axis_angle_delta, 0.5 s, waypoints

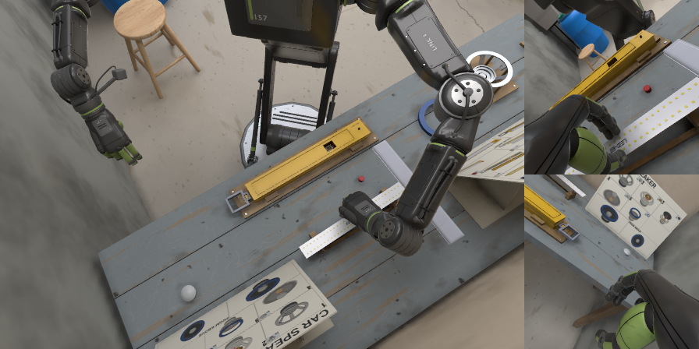R 461 -332 156, -1 0 -100, 71 70 0, 42, tips 15 18 124, 23 75 125, 6 75 125, -10 41 66, -21 39 60. L 474 292 67, 0 -1 -100, 71 70 -1, 20, tips 15 -25 124, 22 -59 123, 6 -61 127, -9 -41 58, -21 -41 53. Base. Camera 743 180 951, -34 -17 -93, -25 96 -8

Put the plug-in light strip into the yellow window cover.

right position: 0.1 0.0 0.0; thumb: 0.0 0.0 0.0; index: 0.0 0.0 0.0; ring: 0.0 0.0 0.0; little: 0.0 0.0 0.0
left position: -0.6 -0.5 1.4; rotation: -0.17 0.95 0.25 0.1; gripper: 0.5; thumb: 0.1 -1.4 -0.4; index: 0.0 -0.1 0.0; middle: -0.1 1.1 -0.5; ring: 0.0 0.0 -0.1; little: 0.0 -0.1 -0.1
base: 0.0 0.0 0.0
